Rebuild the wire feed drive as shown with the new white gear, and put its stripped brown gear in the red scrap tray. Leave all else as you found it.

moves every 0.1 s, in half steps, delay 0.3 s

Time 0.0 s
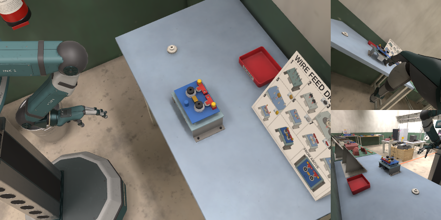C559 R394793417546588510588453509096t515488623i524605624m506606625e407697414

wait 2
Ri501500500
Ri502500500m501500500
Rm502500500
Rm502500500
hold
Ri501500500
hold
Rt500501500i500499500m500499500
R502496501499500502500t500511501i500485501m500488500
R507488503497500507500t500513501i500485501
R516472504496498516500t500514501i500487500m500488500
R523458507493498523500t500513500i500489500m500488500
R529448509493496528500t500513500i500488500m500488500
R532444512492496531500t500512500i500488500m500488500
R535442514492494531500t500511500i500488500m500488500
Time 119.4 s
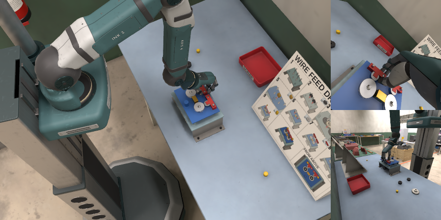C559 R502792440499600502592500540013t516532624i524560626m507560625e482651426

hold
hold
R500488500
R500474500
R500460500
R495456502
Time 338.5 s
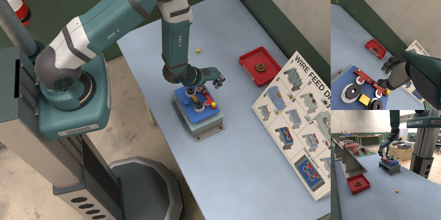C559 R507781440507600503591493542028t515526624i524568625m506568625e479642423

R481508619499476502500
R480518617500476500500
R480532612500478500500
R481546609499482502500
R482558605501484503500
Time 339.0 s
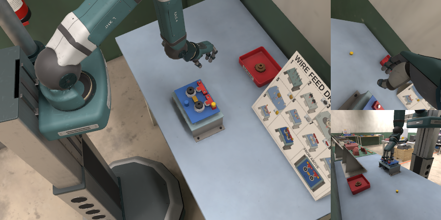C559 R503782469505600503579494562028t515526624i524568625m506568625e470643439

R482562600502484501500
R483564592500486500500
R486564580500488500500
R490556552500492500500
R495542524
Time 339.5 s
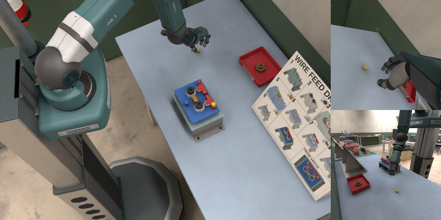C559 R498795499503600503566496575028t515526624i524568625m506568625e463661455

R498524506
R499508502503500499500
R500500500
hold
hold
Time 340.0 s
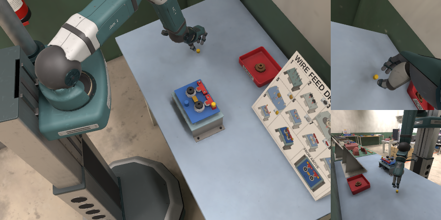C559 R497806508502600503562496578028t515526624i524568625m506568625e462672458

hold
hold
R501506503
R502514505
R503528508
R505538510
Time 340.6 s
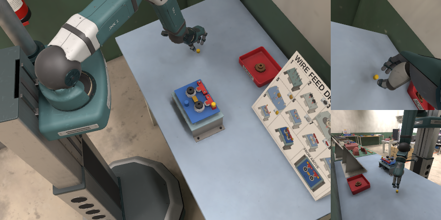C559 R497806508503600504562495578028t515526624i524568625m506568625e462672458

R503542508
R501540503
R501526498
hold
R500500500
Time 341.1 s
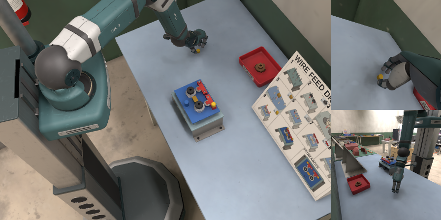C559 R498814510502600503562496578028t515526624i524568625m506568625e462680458

Rt500504500i500495500m500496500
hold
Rt500504500i500495500m500496500
Rt500504500i500495500m500496500
Rt500504500i500495500m501496500
Rt500504500i500495500m501496500
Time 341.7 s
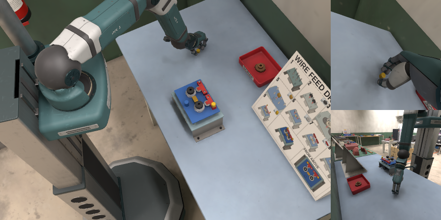C559 R498816510503600504562496578021t515529624i524564625m506565625e462683458

Rt500504500i500495500m500496500
Rt500502500i500494500m500495500
Rt500499500i499500500m500495500
Rt500501500i499499499m499500500
Rt501509498i499495498m500499499
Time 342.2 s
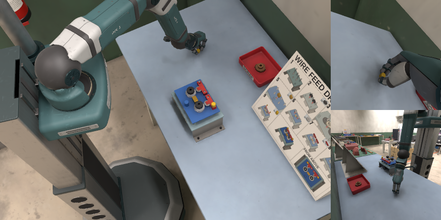C559 R498816510503600504562496578011t515533625i524558626m507560625e462683458

Rt501515496i499492498m500496498
Rm500495498
Rt501513496i498492497m499494497
hold
hold
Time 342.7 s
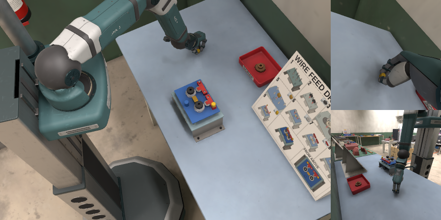C559 R498816510503600504562496578008t515534625i525556626m507558625e462683458

R500488500m500495498
R501472496
R501446481
R499426459500504500500
R500418434500508500500t502514496
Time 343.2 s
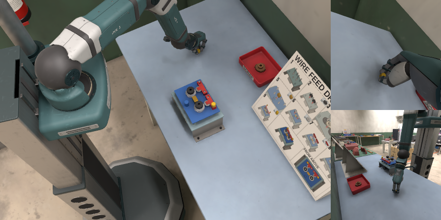C559 R498815510503600504562496578007t514534624i524556626m506557625e462680458

R501422415500512500500t503515495i498491497m500494497
R501424404501514498500t503517494m500493497
R502426402501514498500i497490497
R502430397500516500500i497490496
R503436394500518500500
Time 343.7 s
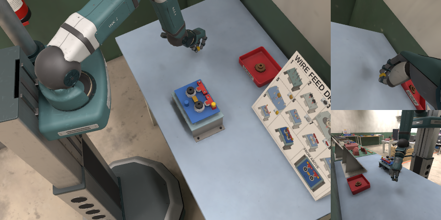C559 R497797496504600504567494574007t515535624i525556626m506557625e465658452

R501454387501520498500
R503474383501520498500
R502492380500522500500
R503504389500522500500
R503520422500516500500
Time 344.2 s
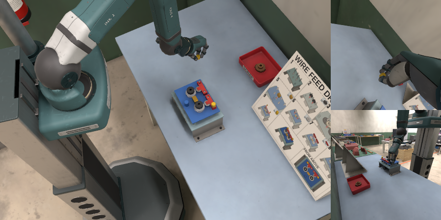C559 R497782469506600505577492563006t515535624i525556626m506557625e470643440

R503530458500508500500
R502524484
hold
R501500496500500500500
hold
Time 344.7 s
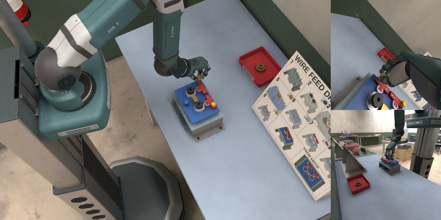C559 R497784450507600505585492552006t515535624i525556626m506557625e476646433

hold
hold
R500502500
R498504499
R500510500501500498500
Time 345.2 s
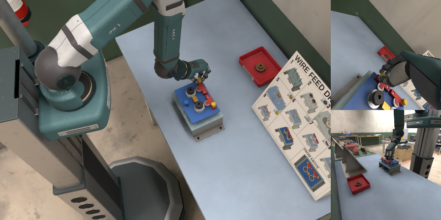C559 R497785450507600504585492552006t515535624i525556626m506557625e477647433

R500514500
hold
R500504500
hold
hold
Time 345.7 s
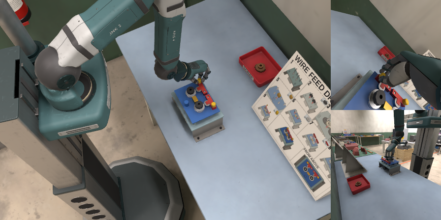C559 R497787450508600505585491552006t515535624i525556626m506557625e477649433

R500502500t504522491i496486494m499490495
R500504500t504523490
R500508500
R500510500i496485494m500490495
R500512500
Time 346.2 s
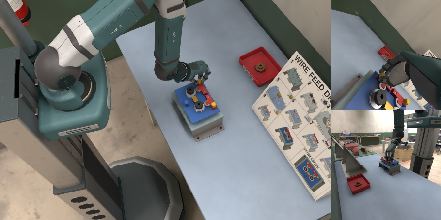C559 R497788450508600505585491552006t515536624i525556626m506557625e478650433

R500514500
hold
hold
R499506502
R499500502
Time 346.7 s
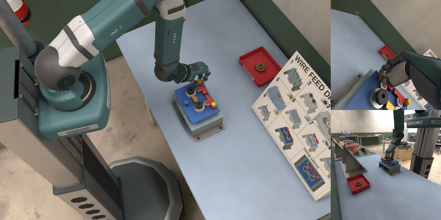C559 R497789450508600505585490552005t515536624i525555625m506556624e478652434

R499496502
R499492502
hold
hold
hold
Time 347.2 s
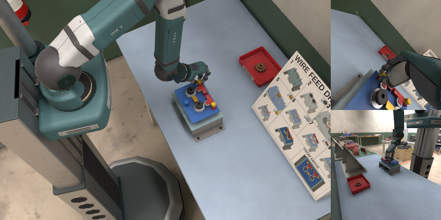C559 R497788450508600505585491552005t516536624i526555626m506557625e478651433

Rt502512496i497493497m500495497
Rt499500500i500499500m500499500
Rt500498500i500502500m500502500
R500496500t500497500i500504500m500505500
Rt500491500i501514500m500511500
Rt500490500i499513499m500511500
Rt500495500i499508499m500506500
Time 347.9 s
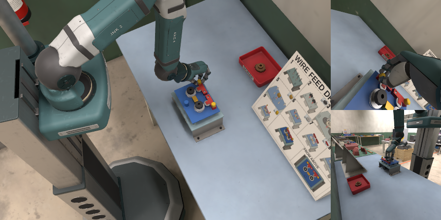C559 R497788450508600505585491552009t515533624i526556626m506558625e478650433

Ri498501500m500501500
hold
Rt500501500
hold
hold
R500480500
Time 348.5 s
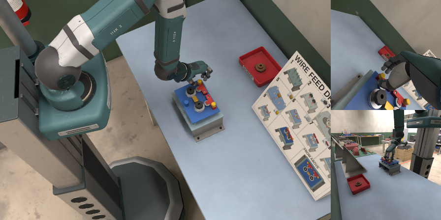C559 R497788450508600505585491552028t515525624i524568626m507568625e478650433

R501458498
R498436493
R496426483499504502500t500494500i500506499m500506500
R495432457499510504500t500484500i500516499m500516500
R494448429496516505500i500515500
R493470409495522507500
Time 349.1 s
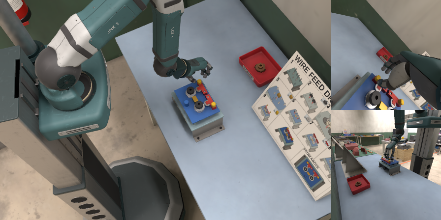C559 R497780449508600505585491552027t515526624i524568626m507568625e475642432

R491486402497524507500
R490494404497526507500
R494494412497524507500
R497494432498518506500
R497496454497512503500
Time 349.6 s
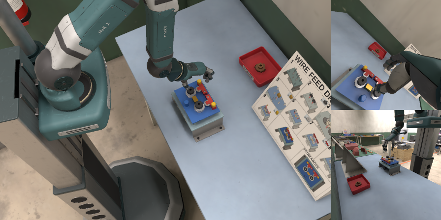C559 R494769430503600502593496537059t515510624i524584625m507584625e474629416

R499500476
hold
hold
hold
hold
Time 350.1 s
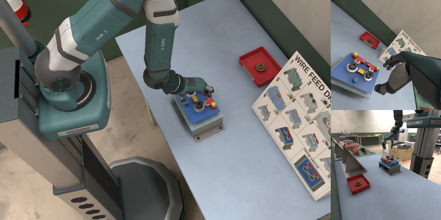C559 R493768417500600500597500526059t515510624i524584625m507584625e475627409

hold
hold
hold
hold
hold
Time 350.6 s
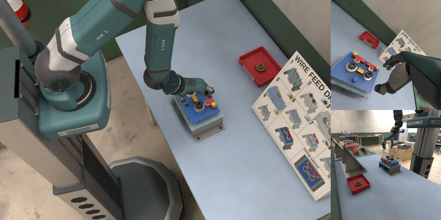C559 R493768417500600500597500526059t515510624i524584625m507584625e475627409

hold
hold
hold
hold
hold
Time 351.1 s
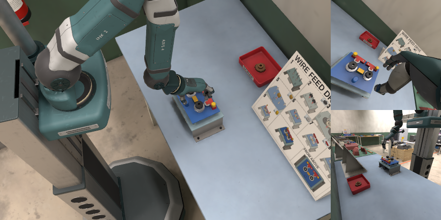C559 R493768417500600500597500526059t515510624i524584625m507584625e475627409

done
